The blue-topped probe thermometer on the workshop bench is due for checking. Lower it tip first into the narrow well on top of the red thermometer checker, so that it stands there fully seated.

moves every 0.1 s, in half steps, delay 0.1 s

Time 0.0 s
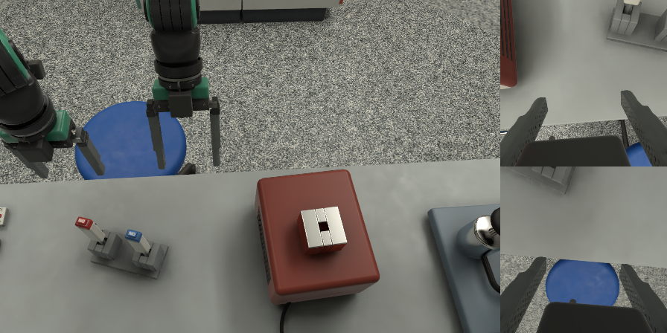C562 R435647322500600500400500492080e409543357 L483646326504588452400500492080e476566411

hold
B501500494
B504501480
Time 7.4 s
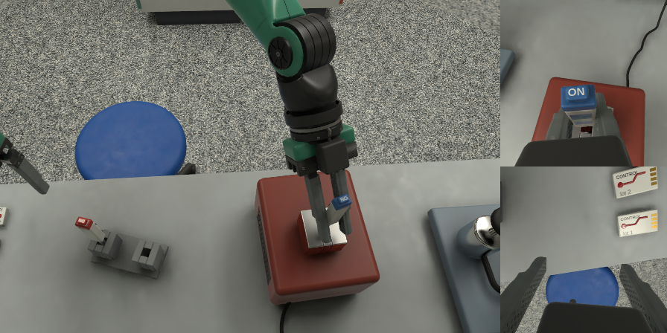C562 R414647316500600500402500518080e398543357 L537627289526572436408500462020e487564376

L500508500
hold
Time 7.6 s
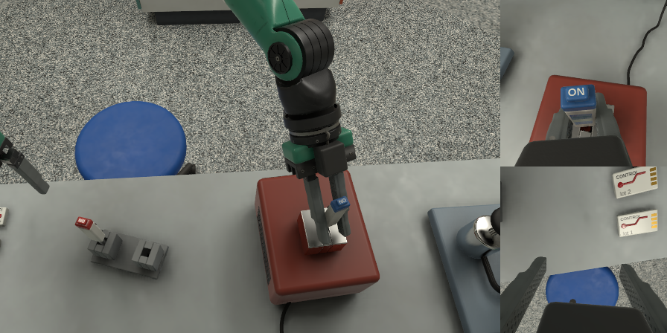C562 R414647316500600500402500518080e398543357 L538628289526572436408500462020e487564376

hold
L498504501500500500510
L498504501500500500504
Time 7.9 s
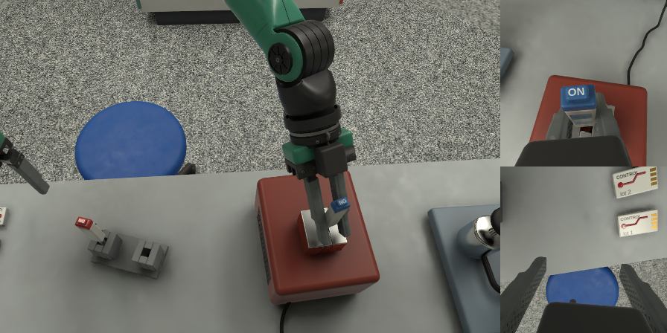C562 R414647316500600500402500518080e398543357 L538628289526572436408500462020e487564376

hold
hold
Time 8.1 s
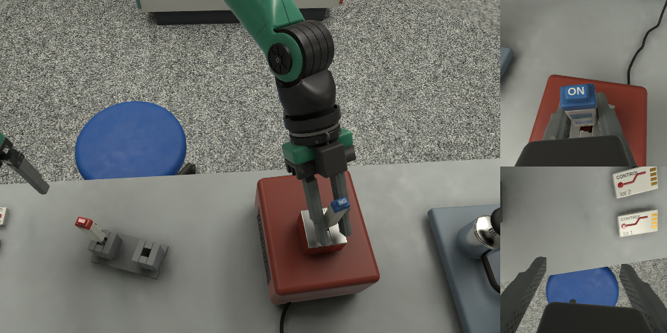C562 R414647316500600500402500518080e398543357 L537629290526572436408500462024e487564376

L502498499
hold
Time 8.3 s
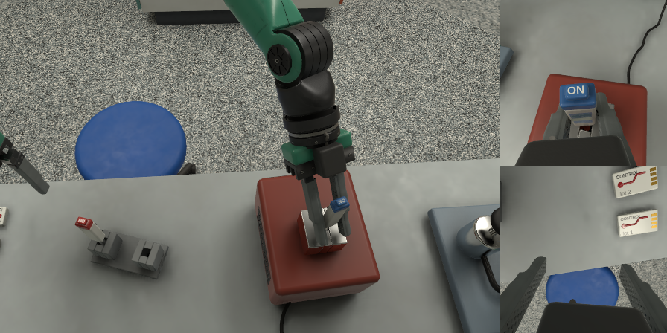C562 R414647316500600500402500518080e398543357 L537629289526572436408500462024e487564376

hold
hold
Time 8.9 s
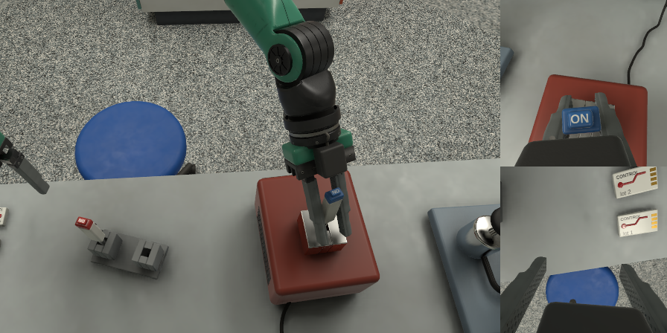C562 R414647316500600500402500518080e398543357 L537629289526572436408500462038e487564376

hold
hold
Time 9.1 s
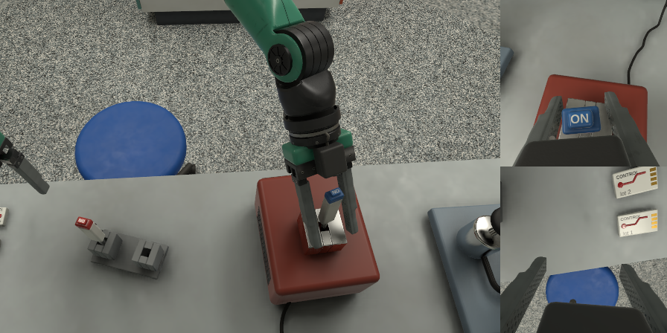C562 R414647316500600500402500518080e398543357 L537629289526572436408500462045e487564376

hold
L494492515
L485482535
L474468566
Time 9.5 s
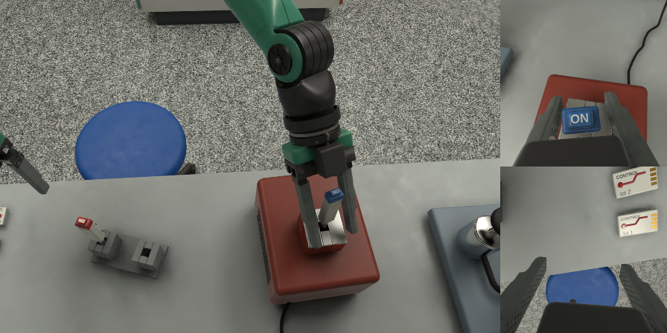C562 R414647316500600500402500518080e398543357 L537628291526572436408500462045e486565378

L464458586
L466456588
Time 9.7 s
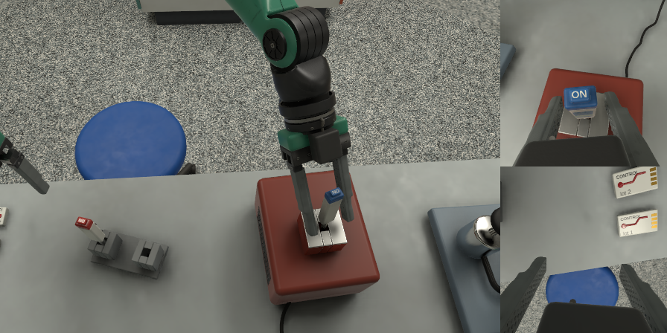C562 R414647316500600500402500518080e398543357 L534625297526572436408500462045e481566385

L470464574
L481476546
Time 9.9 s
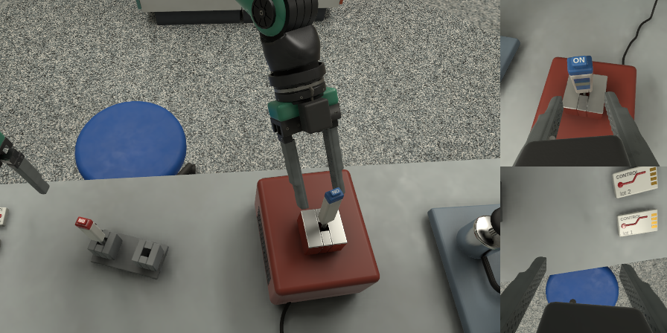C562 R414647316500600500402500518080e398543357 L531621305526572436408500462045e475566391

hold
hold
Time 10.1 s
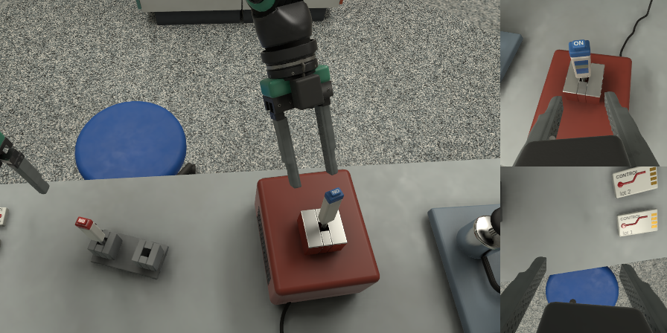C562 R414647316500600500402500518080e398543357 L529619309526572436408500462045e473566394

hold
L500500500
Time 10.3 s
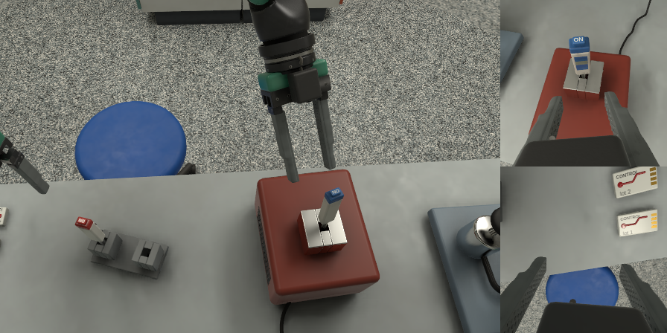C562 R414647316500600500402500518080e398543357 L529619309526572436408500462045e473566394

hold
hold
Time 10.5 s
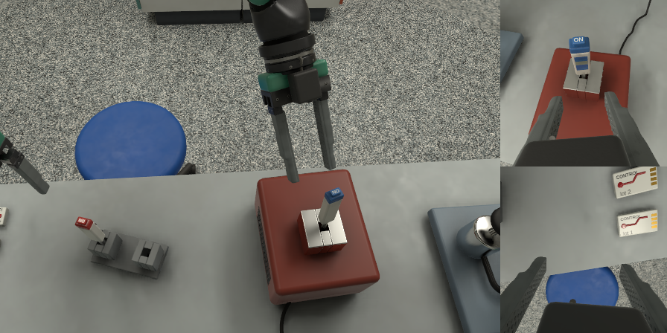C562 R414647316500600500402500518080e398543357 L529619309526572436408500462045e473566394

hold
hold
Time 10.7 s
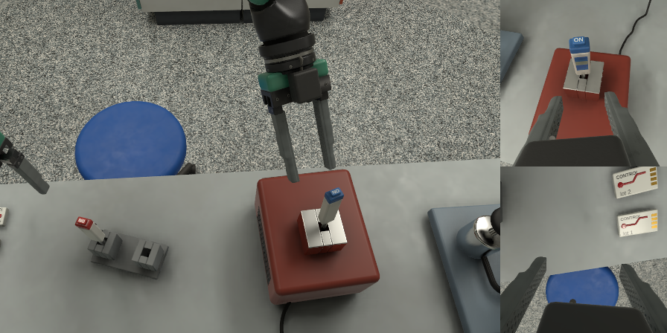C562 R414647316500600500402500518080e398543357 L529619309526572436408500462045e473566394

hold
hold
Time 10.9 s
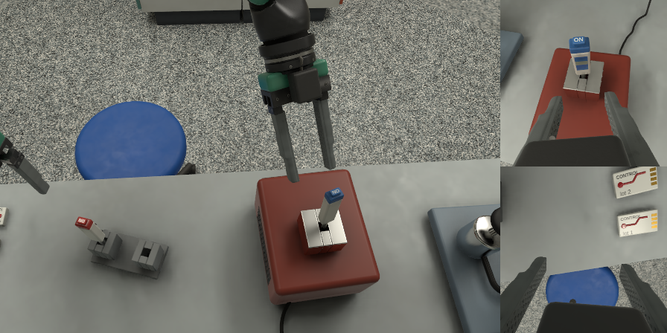C562 R414647316500600500402500518080e398543357 L529619309526572436408500462045e473566394

done
